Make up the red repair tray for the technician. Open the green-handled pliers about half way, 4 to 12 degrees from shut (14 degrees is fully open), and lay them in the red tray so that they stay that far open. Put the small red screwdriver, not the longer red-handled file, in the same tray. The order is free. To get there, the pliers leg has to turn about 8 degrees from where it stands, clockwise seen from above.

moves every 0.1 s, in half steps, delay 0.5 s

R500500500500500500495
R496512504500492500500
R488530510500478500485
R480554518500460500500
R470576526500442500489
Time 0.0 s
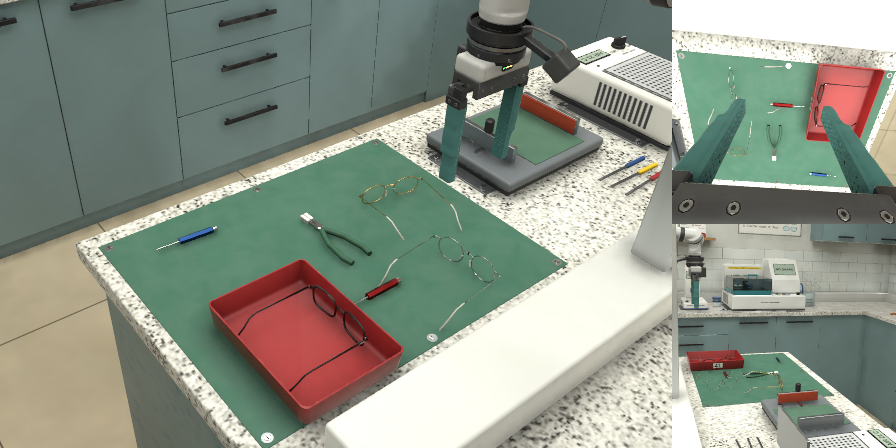C538 R546620440500600500422500438080

R464590531500430500500
R462596533502426502490
R461600535502424502500
R461600535502424502489
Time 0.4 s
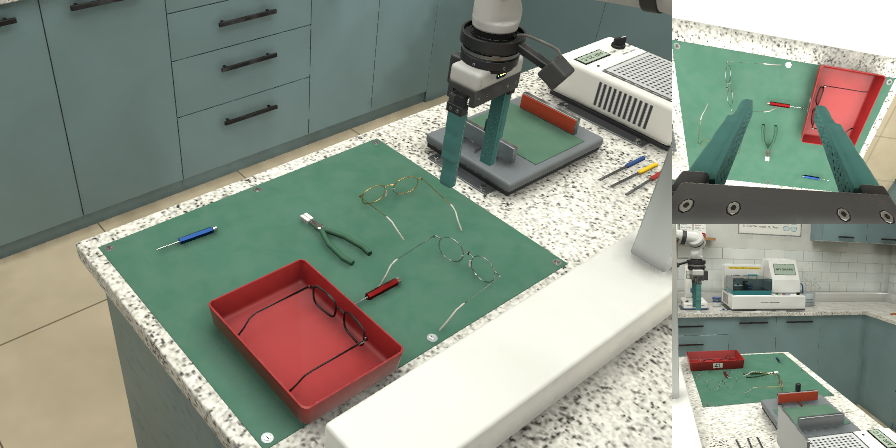C538 R545624441500600500429500429065

R459600535502424502500
R459600535502424502491
R462596533502426502500
R464592531502428502496
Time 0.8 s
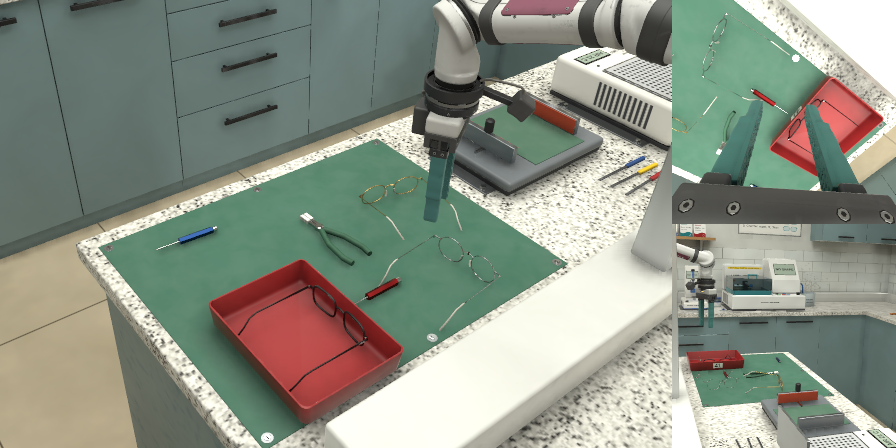C538 R537644448500600500472500404044

R470576528502440502500
R478556522502458502500
R486530514502476502500
R494512506
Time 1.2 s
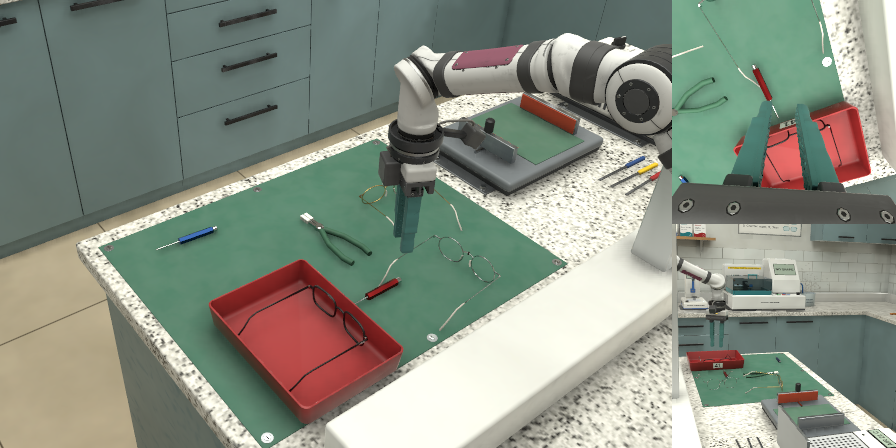C538 R529665455501600499527499404024

hold
hold
R500498500500500500500
hold
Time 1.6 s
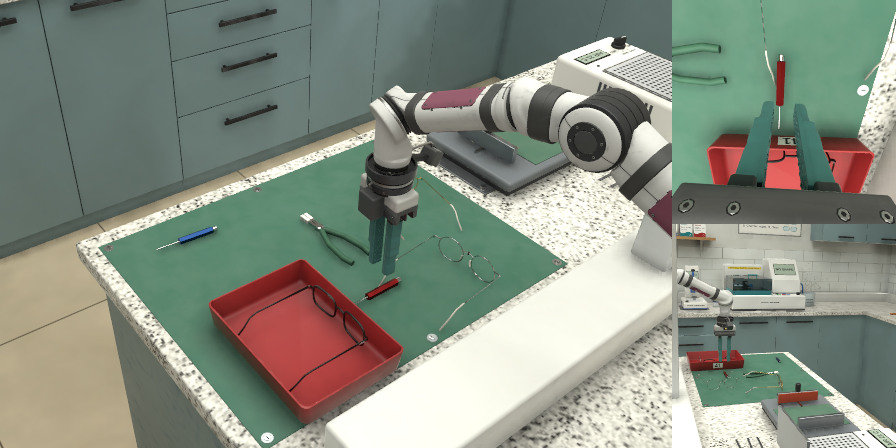C538 R523680460500600500562499421020

R500504500
R498518500
R494534498
R494548498
R496552498
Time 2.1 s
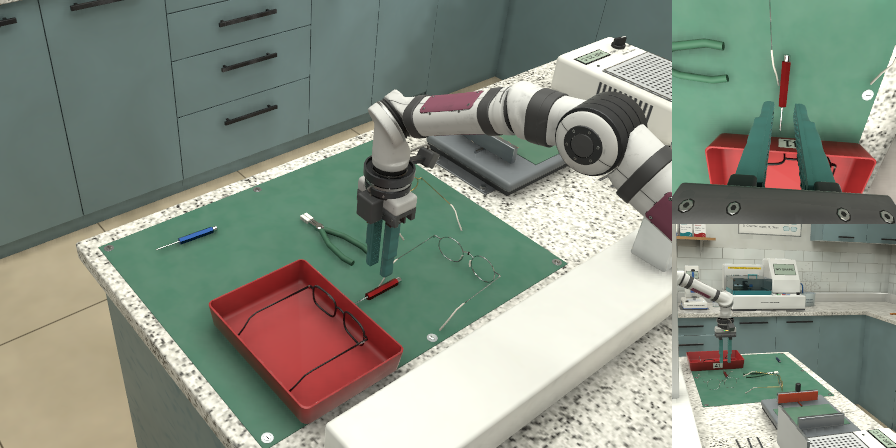C538 R523680460500600500562500422020

R498544498
R498530498500500500480
R500514500
hold
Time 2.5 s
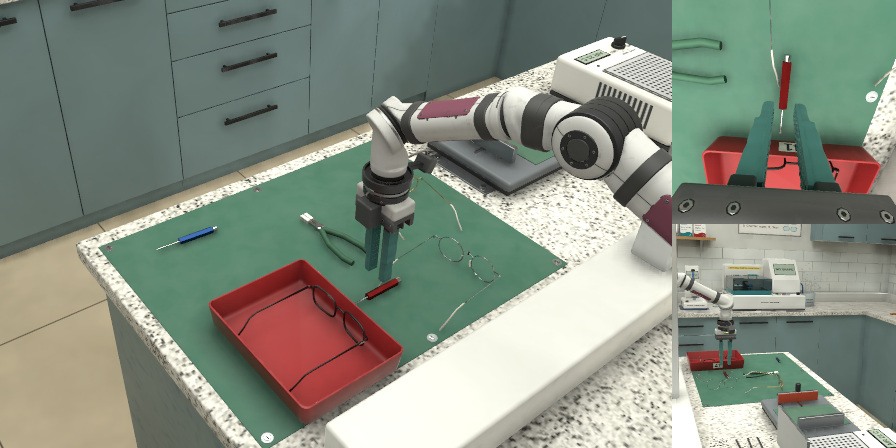C538 R523683460500600500562500422020

hold
hold
hold
R500496500
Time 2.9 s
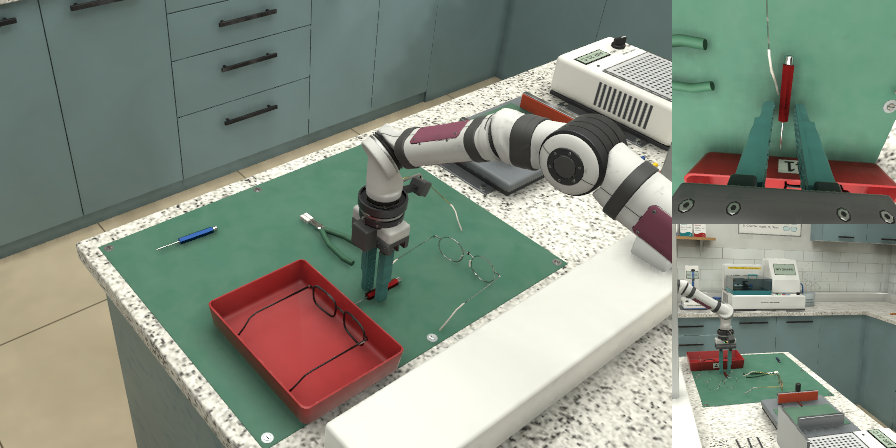C538 R522692460500600500562500422020

R500478500
R498456498500502500500
R492432492500510500500
R482424482500524500500
R464446465500546500500
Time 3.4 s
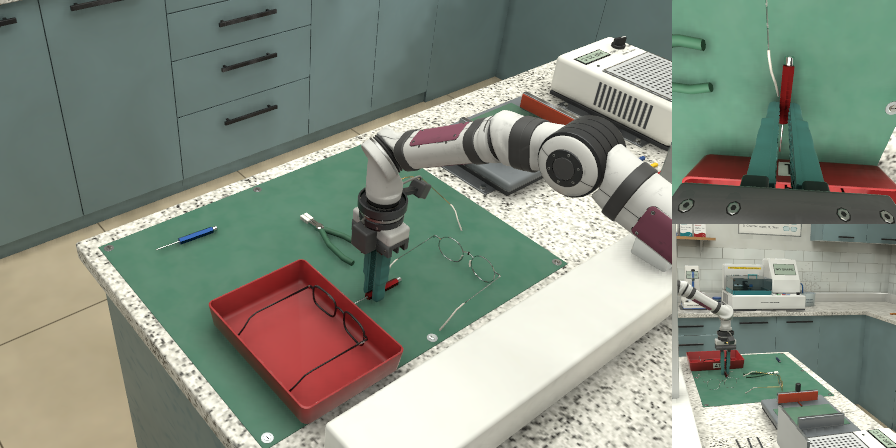C538 R522693460500600500562500422009

R449478449498566500500
R443498441498576500500
R443504443500576500500
R441506443500578502500
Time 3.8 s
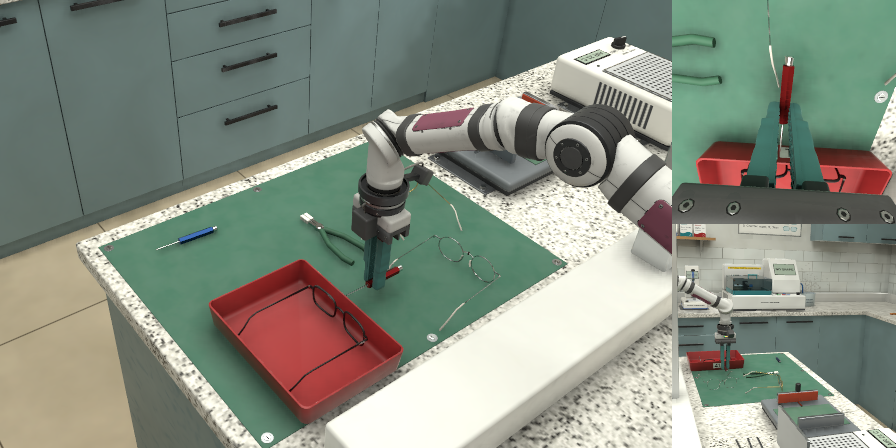C538 R521684459500600500560500420009

R441506441500578502500
R441506441498578502500
R443506443498576502500
R445506447500572502500
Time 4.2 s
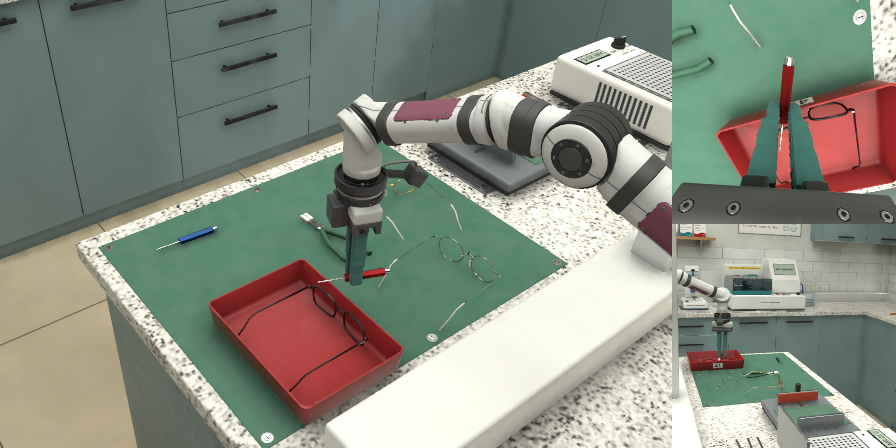C538 R512677450500600500521500402009

R451504451500566500500
R463504463498550500500
R476502476498534502500
R488502488500516502500
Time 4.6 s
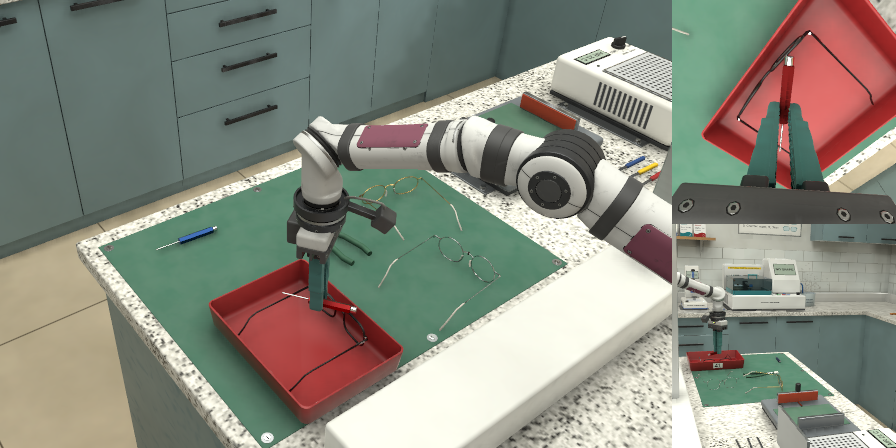C538 R500678438500600501465501406009

hold
hold
hold
hold
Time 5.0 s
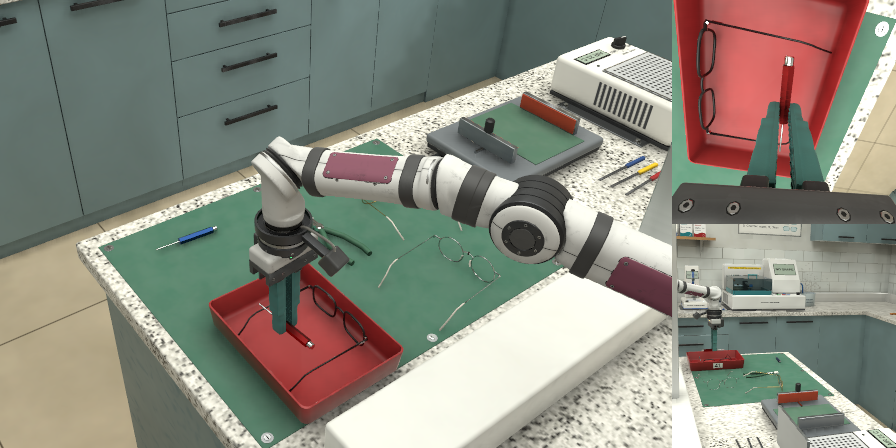C538 R489679428501600500427501432009

R500516500
R500536500
R500546500
R500546502
R498538502
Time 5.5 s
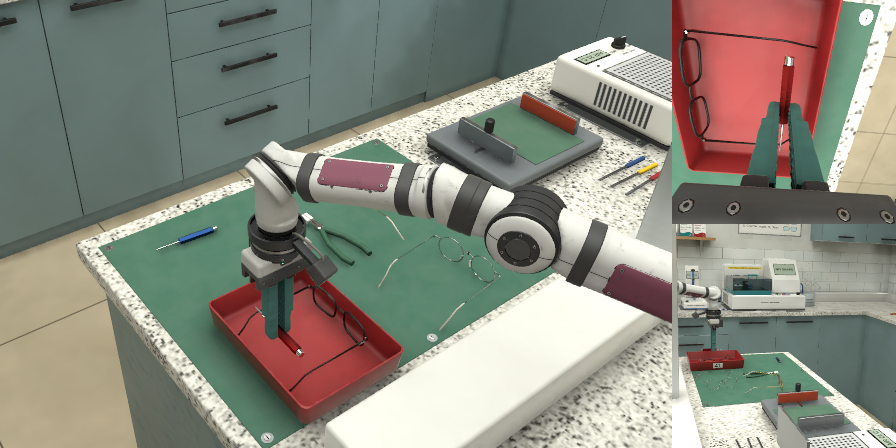C538 R488680426500600500422500437009

R498528500500502500510
R500514500500500500509
hold
hold
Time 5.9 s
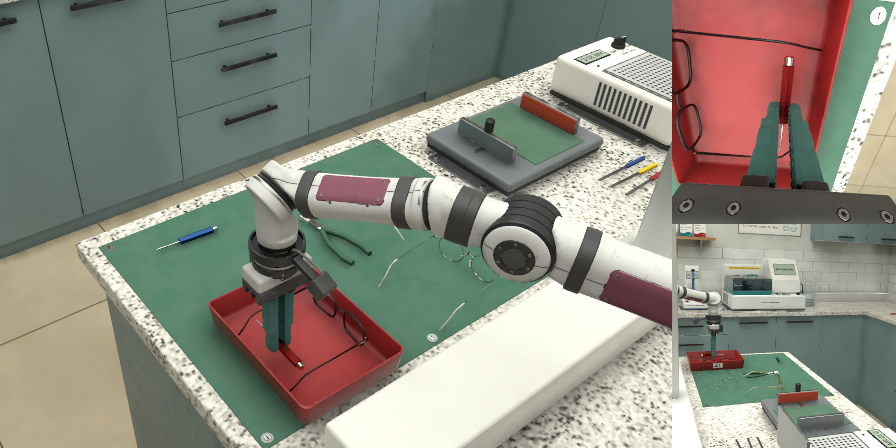C538 R488687426500600500422500437009

hold
hold
hold
hold
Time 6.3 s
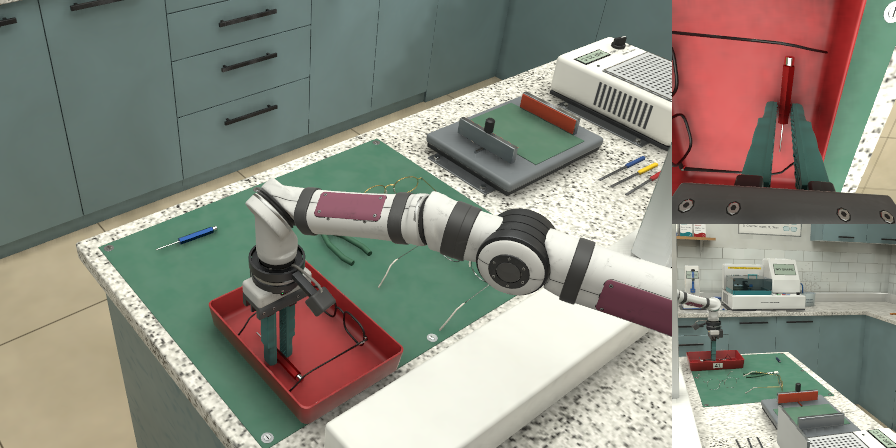C538 R488692426500600500422500437019

R500482500
R500460502
R504436508500500502500
R512424522502500502500
R527444556506496506500
R543476591510492510500
R554498611514490512500
